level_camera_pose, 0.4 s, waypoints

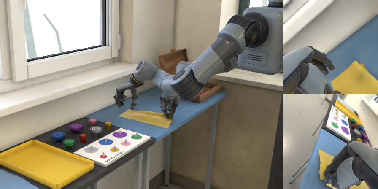R 148 585 1556, -1 100 0, -73 -1 -68, 0, tips 15 38 124, 23 46 123, 6 49 125, -14 43 56. L -53 563 1613, -2 100 2, 84 2 -54, 48, tips 17 -14 124, 26 -79 125, 6 -79 125, -13 -40 67. Base. Camera 618, 1 30 95, 100 -3 0
R537646639499600500427499432000t500500500i500500500m500500500r500500500 L487641653498600502584502446048t500500500i500500500m500500500r500500500 B500500500

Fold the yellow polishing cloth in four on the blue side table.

Rt508541478i499481490m500480487 L487642653499600501587501451049
